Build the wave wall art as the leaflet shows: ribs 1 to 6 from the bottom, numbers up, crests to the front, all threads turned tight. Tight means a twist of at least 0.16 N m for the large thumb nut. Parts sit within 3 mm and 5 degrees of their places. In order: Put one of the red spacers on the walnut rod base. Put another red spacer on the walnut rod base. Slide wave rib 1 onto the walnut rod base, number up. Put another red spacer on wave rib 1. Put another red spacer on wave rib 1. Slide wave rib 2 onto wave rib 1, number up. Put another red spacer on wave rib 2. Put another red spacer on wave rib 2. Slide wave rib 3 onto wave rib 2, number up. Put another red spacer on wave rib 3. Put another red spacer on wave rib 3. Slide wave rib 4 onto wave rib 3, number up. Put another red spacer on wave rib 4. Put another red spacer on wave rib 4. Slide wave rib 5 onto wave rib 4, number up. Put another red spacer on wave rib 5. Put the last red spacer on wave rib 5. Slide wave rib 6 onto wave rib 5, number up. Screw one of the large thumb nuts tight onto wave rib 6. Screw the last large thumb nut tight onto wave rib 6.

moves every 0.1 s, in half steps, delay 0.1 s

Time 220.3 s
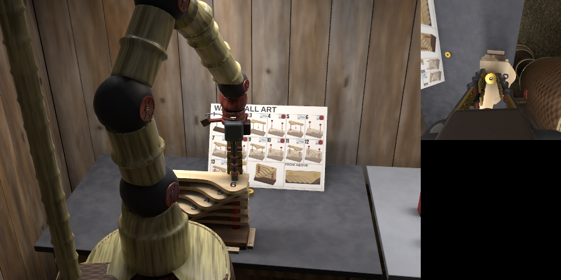C528 R506691567500600500484500401026e469549502

R496498498499610498500
R496496498497610499500
R497496499498610501500
R497498499500610500500
R497498499500606500500
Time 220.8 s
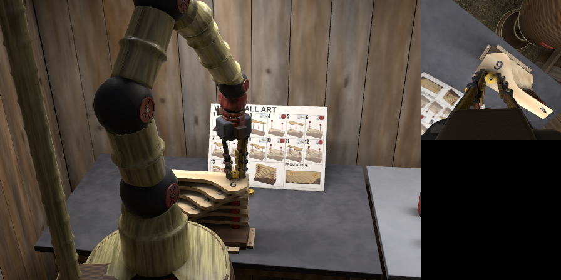C528 R506691567500600500407500463026e469549502

R497498499500594500510
R497496499500556500509
R497496499500520500500
hold
hold
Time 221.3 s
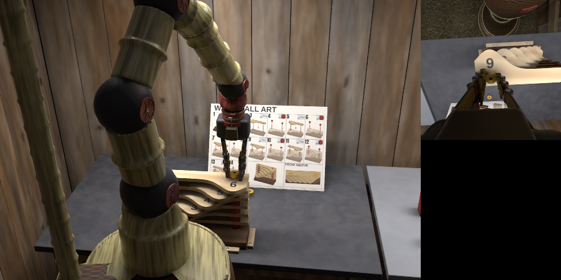C528 R506691567500600500402500518026e469549502

hold
R499498498
hold
R501498497500496500500
R501498497500484500500
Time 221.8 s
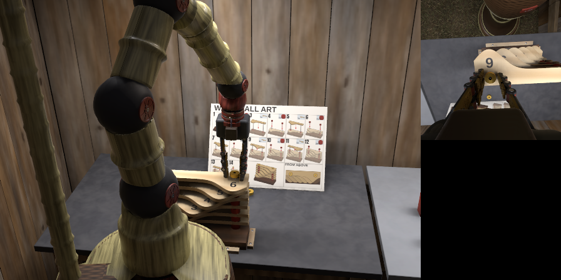C528 R506691567500600500402500517035e469549502

R499496498500464500500
R499496498500432500500
R499496498501404502500
R499498498501392502500
R501498497500390500500
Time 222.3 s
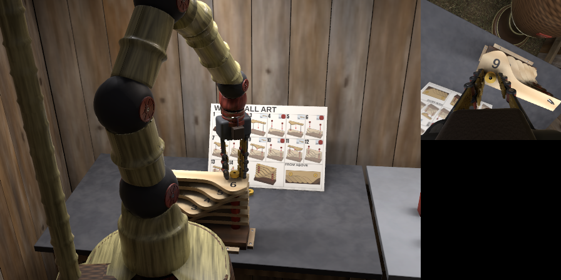C528 R506691567500600500408500460035e469549502

R500498496500390500500
R498496497501390502500
R499496498501390502500
R499498498500388500500
R499498498500388500500
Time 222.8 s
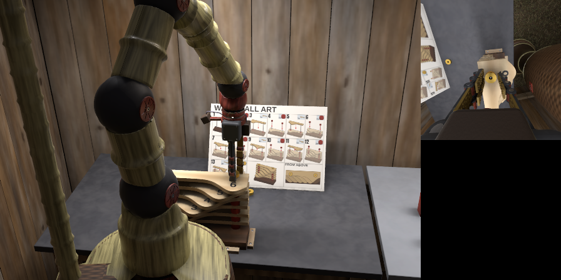C528 R506691567500600500488500401035e469549502

R499498498501390502500
R501496497501390502500
R501496497501390502500
R499496498502390499500
R499498498502390499500
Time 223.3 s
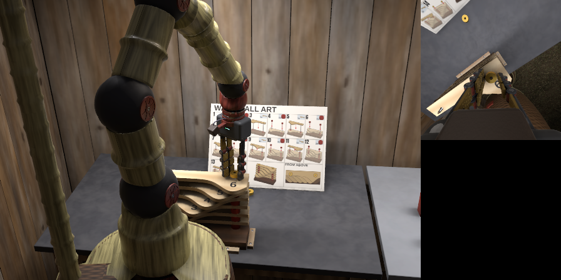C528 R506691567499600500579500439035e469549502

R499498498500388500500
R501498497501388502500
R499496498501390502500
R499496498500390500500
R499498498500388500500
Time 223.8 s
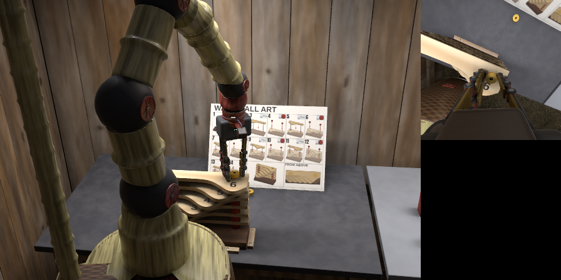C528 R506691567500600499588501547035e469549502

R499498498501390502500
R501496497503390501500
R501496497502390499500
R499498498500390500500
R499498498501390502500
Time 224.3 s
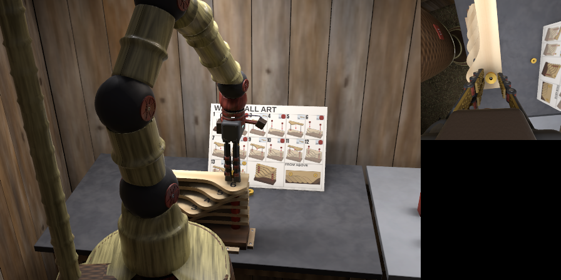C528 R506691567500600500515500599035e469549502

R499496498501394502500
R499496498502408499500
R499496498502444499500
R498498497500480500500
hold
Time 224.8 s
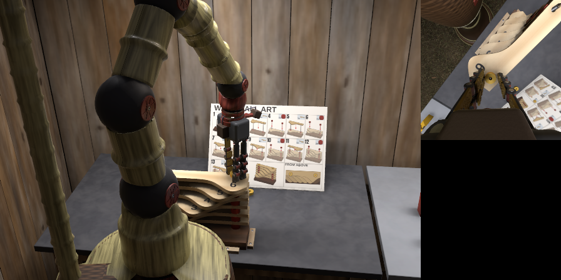C528 R506691567500600500443500582035e469549502

R501498497500500500483
hold
hold
R499496498
hold
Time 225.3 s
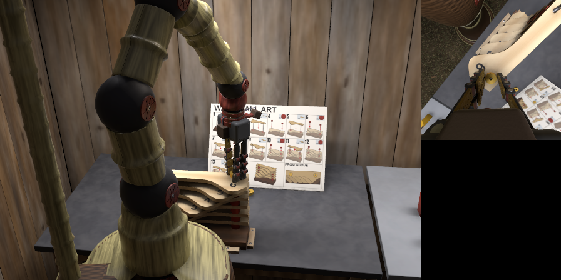C528 R506691567500600500442500582027e469549502

hold
hold
hold
hold
hold
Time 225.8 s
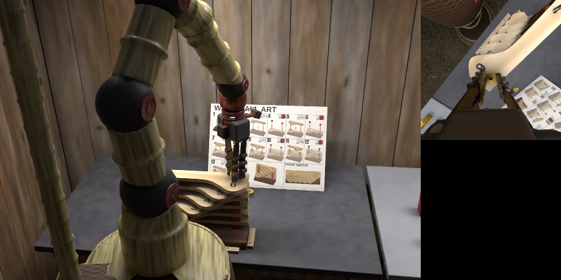C528 R506691567500600500442500582026e469549502

R499496498500516500500
R499496498500538500500
R499496498500570500500
R499496498500596500500
R499496498500608500500
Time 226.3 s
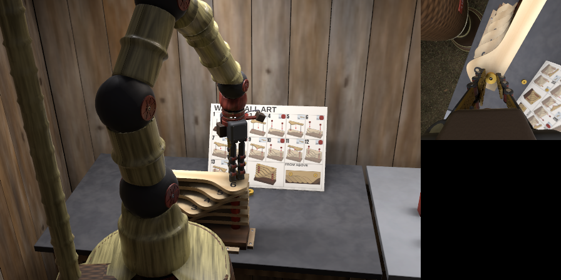C528 R506691567500600500477500597026e469549502

R499496498499610498500
R499496498499610498500
R499496498499610498500
R499496498498612501500
R498496497498612501500
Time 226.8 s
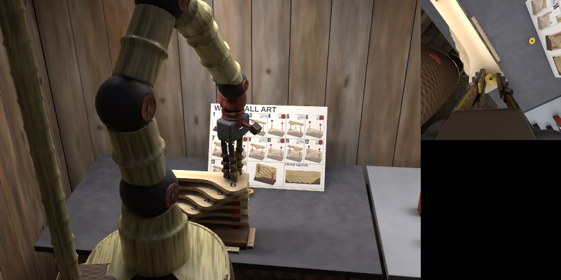C528 R506691567500600500572500569026e469549502

R498496497500610500500
R498496497498610501500
R498496497498612501500
R498496497497612499500
R498496497498610501500
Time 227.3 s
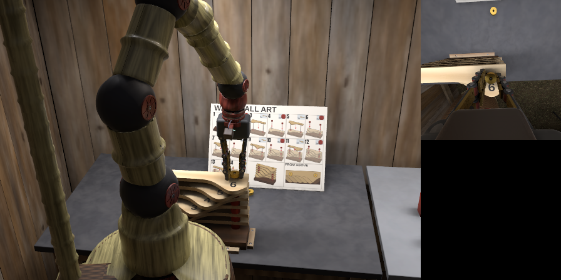C528 R506691567500600500593500463026e470549503

R498496497500610500500
R496496498499612498500
R496496498500612500500
R496496498500610500500
R496498498497610499500
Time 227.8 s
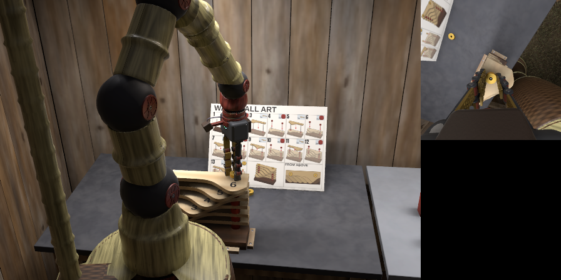C528 R506691567500600500525500403026e470548503

R496498498497610499500
R496496498499612498500
R496496498499612498500
R496496498498610501500
R497496499498610501500
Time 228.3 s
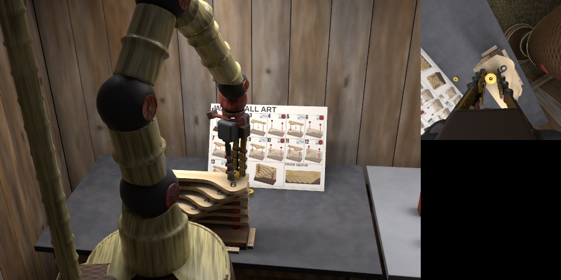C528 R506691567500600500423500437026e470548503

R497496499498610501500
R497496499498606501500
R497496499500594500510
R497496499500556500509
R497496499498520501500
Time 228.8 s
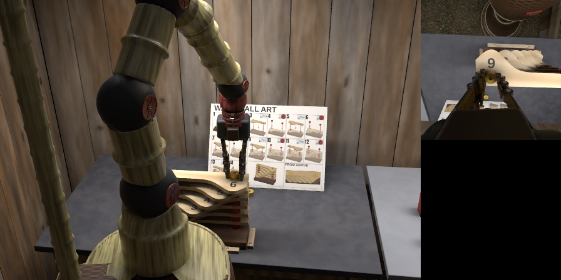C528 R506691567500600500401500514026e470548503

hold
hold
hold
R501498497500496500500
R501498497500484500500
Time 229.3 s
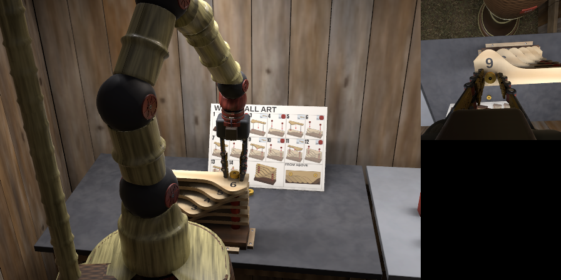C528 R506691567500600499402500517035e470548503

R499498498500464500500
R499496498503432501500
R499496498503404501500
R501496497500392500500
R499498498500390500500
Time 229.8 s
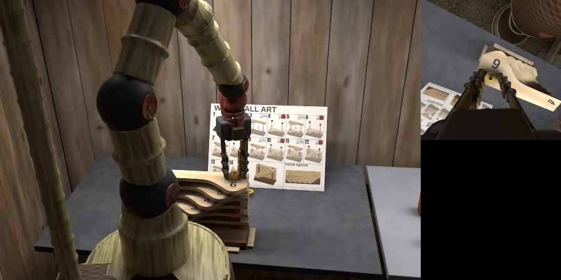C528 R506691567500600500413500451035e470548503

R499498498501390502500
R499498498501390502500
R501496497500388500500
R501496497500388500500
R498496497501390502500
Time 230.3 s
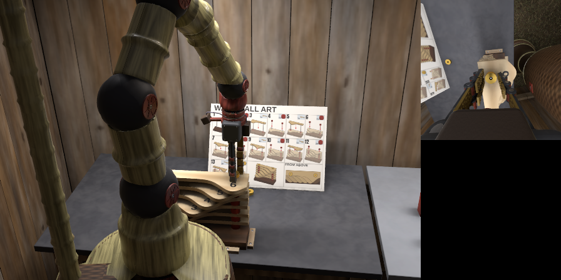C528 R506691567500600500488499401035e470548503

R499498498501390502500
R499498498500390500500
R499496498500390500500
R499496498501390502500
R501498497501388502500
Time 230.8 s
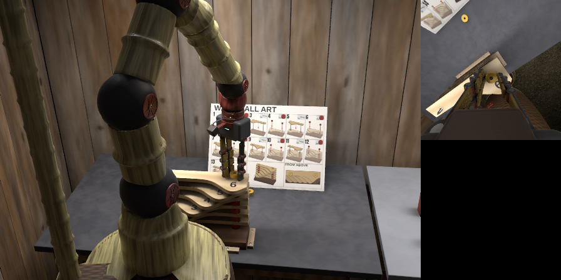C528 R506691567500600499579500439035e470548503

R501498497503388501500
R499498498502390499500
R499496498500390500500
R499496498500390500500
R499496498501390502500
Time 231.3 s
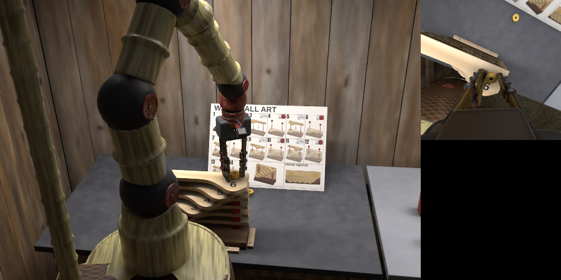C528 R506691567500600500588500547035e470548503

R498498497501388502500
R501498497500388500500
R501498497502390499500
R499496498503390501500
R498496497501390502500
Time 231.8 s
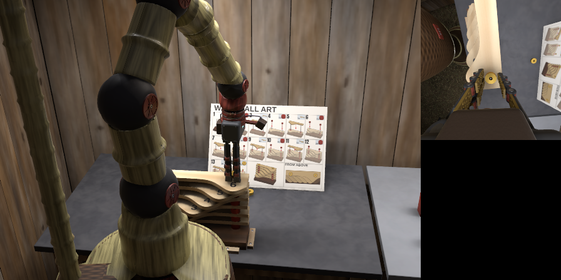C528 R506691567500600500514500599035e470548503

R499496498500396500500
R499498498500408500500
R499498498500444500500
R499498498500480500500
hold
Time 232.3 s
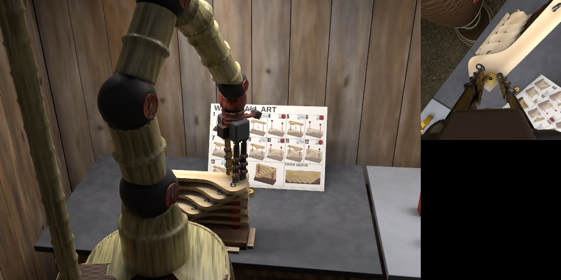C528 R506691567500600499443501582035e470548503

R499496498500500500483
hold
hold
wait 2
R500498496
hold
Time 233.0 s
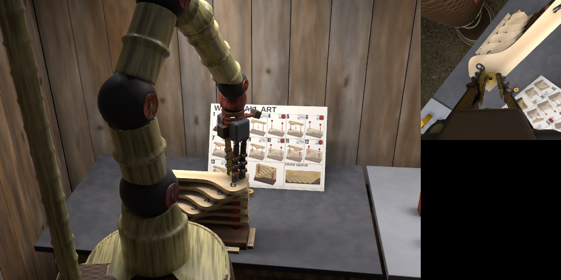C528 R506691567500600499443501582026e470548503

hold
hold
hold
hold
hold
R499498498500516500500
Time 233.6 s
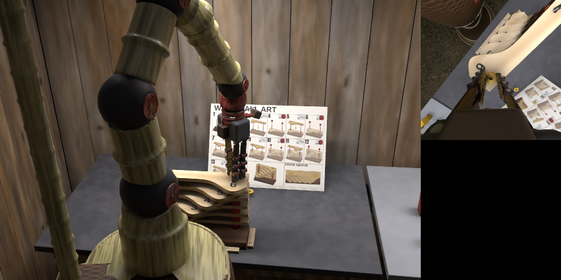C528 R506691567500600499443501582026e470548503

R499498498500538500500
R499498498500568500500
R499498498500596500500
R499498498500608500500
R499498498499610498500
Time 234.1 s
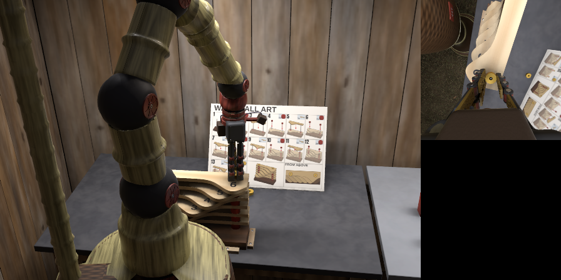C528 R506691567499600500498500600026e470548503

R499498498499610498500
R498498497499612498500
R498498497499612498500
R498498497499610498500
R498498497498610501500
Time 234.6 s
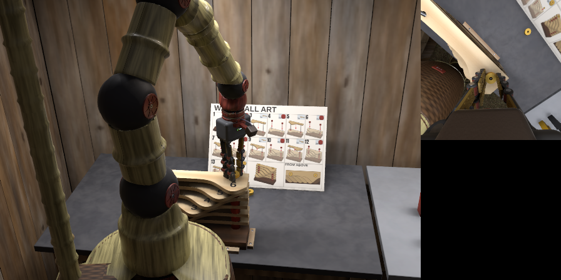C528 R506691567500600500590500544026e470548503

R498498497498612501500
R498498497500612500500
R498498497500610500500
R498498497498610501500
R498498497498612501500
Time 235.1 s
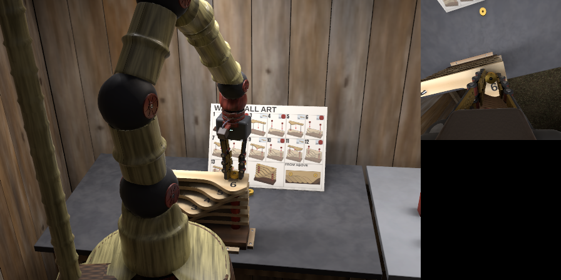C528 R506691567500600500589500454026e470548503

R498498497499612498500
R498498497499610498500
R496498498498610501500
R496498498498612501500
R496498498497612499500
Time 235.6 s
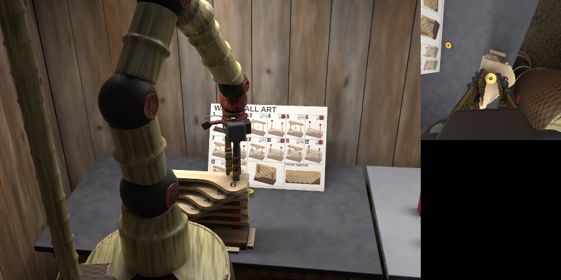C528 R506691567500600500505500400026e470548503

R496498498497610499500
R496498498497610499500
R496498498498612501500
R496498498498612501500
R496498498497610499500
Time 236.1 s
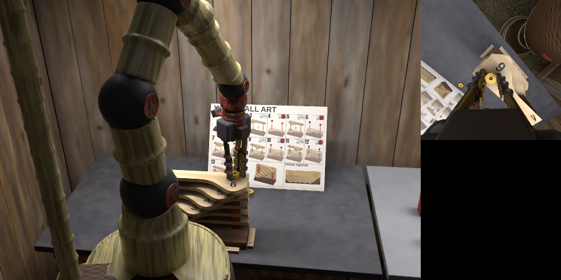C528 R506691567500600500411500455026e470548503

R497498499498604501500
R497498499498592501510
R497498499500556500509
R497498499500520500500
hold
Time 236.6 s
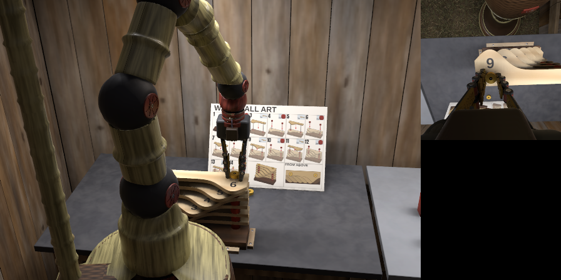C528 R506691567500600500401500517027e470548504

R499496498
hold
R501496497500496500500
R501498497500484500500
R499498498500464500500
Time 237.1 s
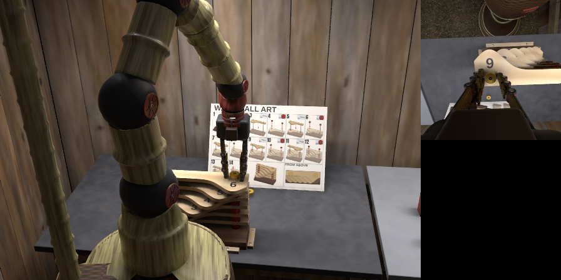C528 R506691567500600500401500515035e470548504

R499496498501432502500
R499496498501404502500
R499496498500392500500
R499498498500390500500
R499498498501390502500
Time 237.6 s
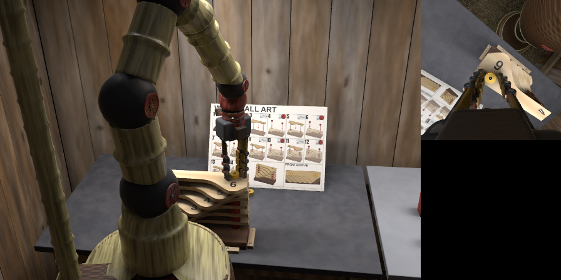C528 R506691567500600500419500442035e470548504

R501498497501390502500
R501496497501390502500
R498496497500390500500
R499496498502388499500
R499498498501388502500
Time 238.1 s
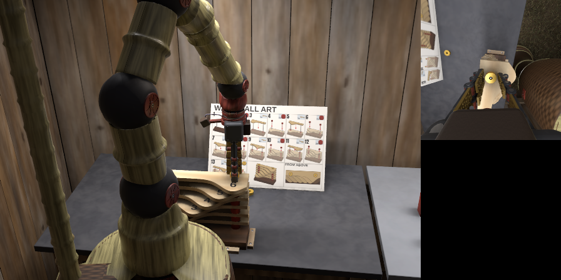C528 R506691567500600499509499400035e470548504

R501498497501390502500
R501498497500390500500
R499496498500390500500
R499496498501390502500
R499496498501388502500
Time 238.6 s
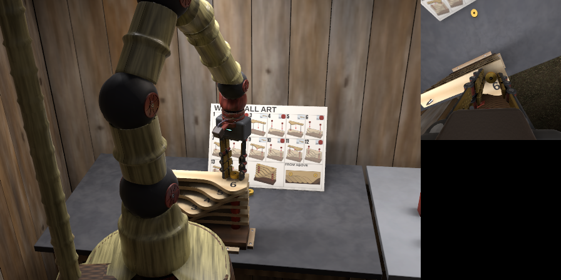C528 R506691567500600499590500457035e470548504

R498498497502388499500
R498498497502390499500
R499498498500390500500
R500496500501390502500
R499498498501390502500
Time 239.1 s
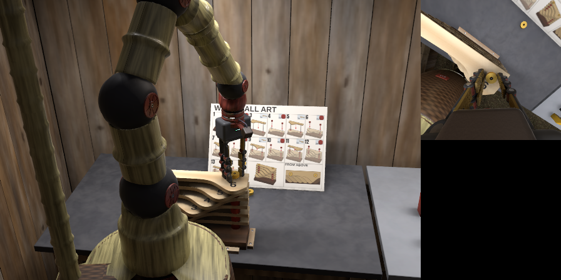C528 R506691567500600500583500556035e470548504

R501498497500390500500
R501496497500388500500
R499496498501388502500
R498498497503390501500
R498498497503396501500
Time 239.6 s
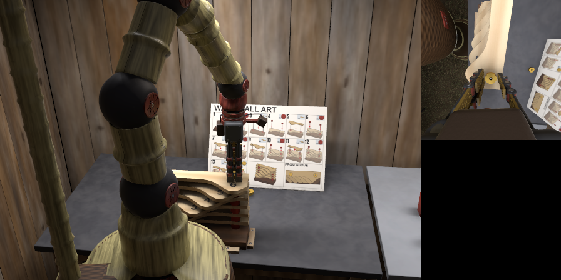C528 R506691567499600499493501600035e470548504

R499496498500408500500
R500496500500444500500
R499498498500480500500
hold
R501496497500500500483
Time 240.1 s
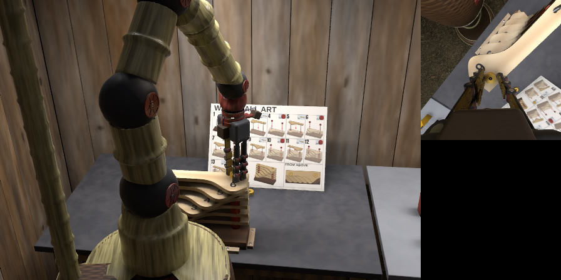C528 R506692567500600499442500582035e470548504

R499496498
hold
hold
hold
hold
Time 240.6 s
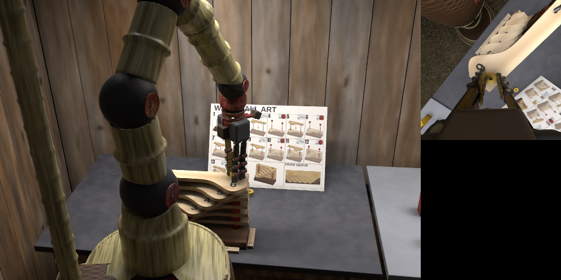C528 R506691567500600499442500582026e470548504

hold
hold
hold
hold
R499496498502516499490
R499496498500538500500
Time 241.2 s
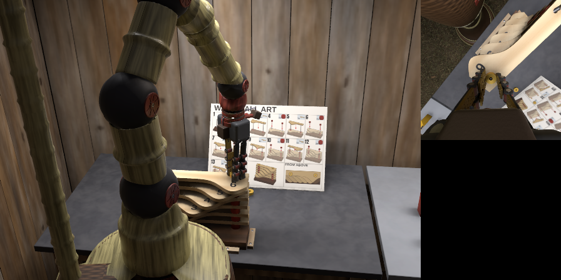C528 R506691567500600499442500582026e470548504

R499496498500566500500
R499496498500590500500
R499496498499602498500
R501496497499604498500
R501496497499604498500
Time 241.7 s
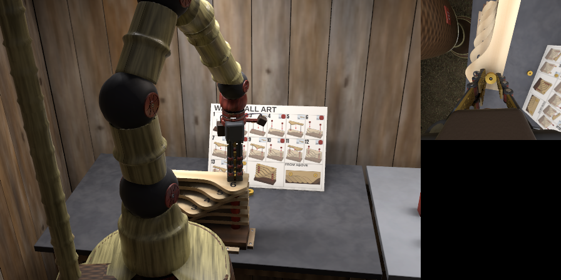C528 R506692567500600500504500600026e470548504

R500496496499604498500
R500496496499604498500
R500498496497604499500
R500498496497602499500
R500498496497602499500
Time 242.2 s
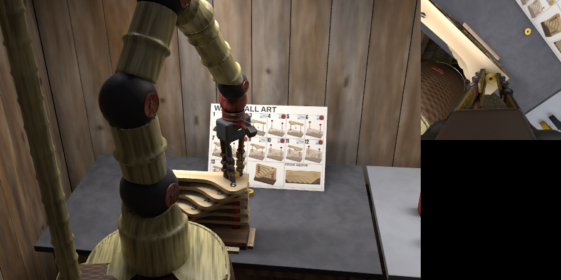C528 R506692568500600500585500552026e470547504

R498496497497604499500
R498496497497604499500
R498496497498604501500
R498496497500604500500
R497496495498604501500
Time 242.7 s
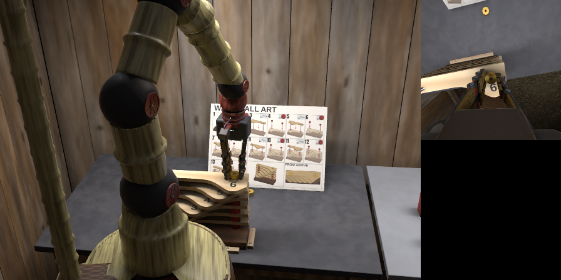C528 R506692568500600500587500450026e470547504

R497496495498600501500
R498496497497586499500
R496496498498566501500
R496496498500546500500
R496496498500534500500
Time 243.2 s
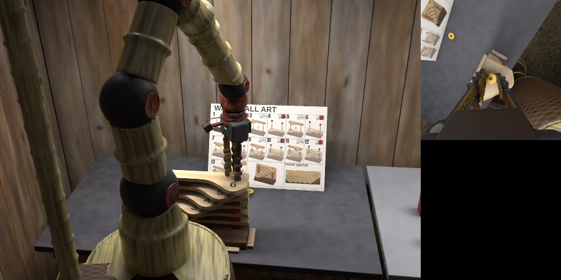C528 R506692567500600500527500404026e470547504

R496496498498528501500
R496496498498526501500
R496496498500526500500
R496496498497524499500
R496496498498520501500
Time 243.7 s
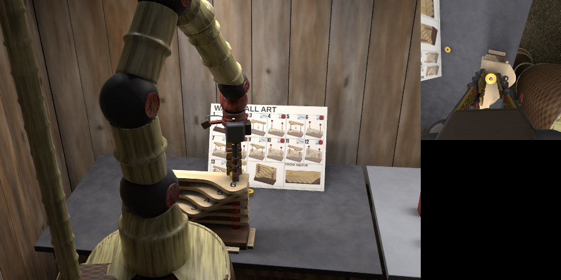C528 R506692567500600500501500400026e470547504

R496496498500514500500
R496496498500510500500
R498496497500498500500
hold
hold
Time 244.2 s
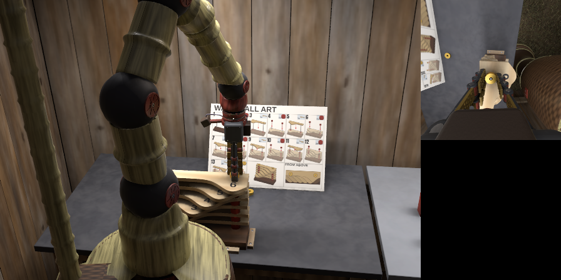C528 R506692567500600500493500400026e470547504

hold
hold
R499496498500498500520
hold
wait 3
R499498498
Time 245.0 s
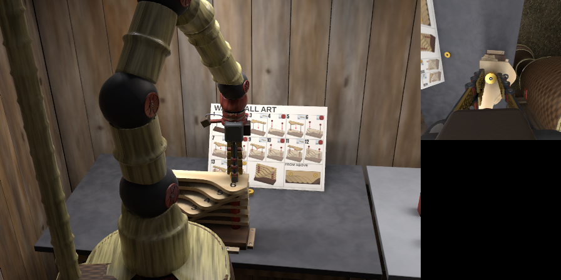C528 R506691567500600500494500400035e470547504

hold
hold
R499494498
R499484498500496500500
R499468503500492500500
